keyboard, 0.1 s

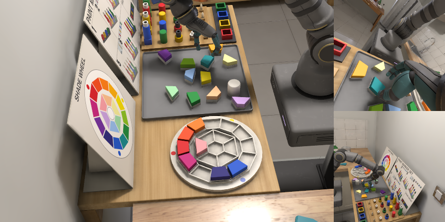R 58 796 971, 0 100 -1, 87 0 -49, 40, tips 12 13 105, 18 66 106, 4 65 105. Base. Camera 865, -6 74 67, 100 8 0

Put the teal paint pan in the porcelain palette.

> f2
